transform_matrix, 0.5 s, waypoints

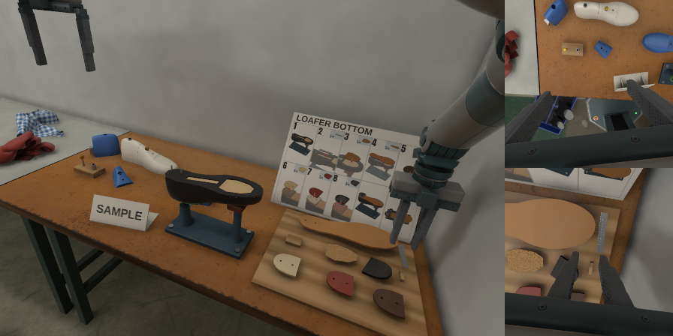R 433 -730 86, -3 -3 -100, -21 -98 4, 35. L 547 178 376, 0 0 -100, 0 -100 0, 128. Base. Camera -114 -413 521, 87 10 -48, 16 -98 9
right matrix: 0.977 -0.209 -0.028 0.433 -0.210 -0.977 -0.031 -0.730 -0.020 0.037 -0.999 0.086; gripper: 0.035
left matrix: 1.000 0.001 -0.001 0.547 0.001 -1.000 0.000 0.178 -0.001 0.000 -1.000 0.376; gripper: 0.128
base: 0.000 0.000 0.000

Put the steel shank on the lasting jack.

right matrix: 0.985 -0.174 -0.001 0.432 -0.174 -0.985 -0.001 -0.753 -0.001 0.001 -1.000 0.053
left matrix: 1.000 0.001 -0.002 0.547 0.001 -1.000 -0.001 0.179 -0.002 0.001 -1.000 0.376
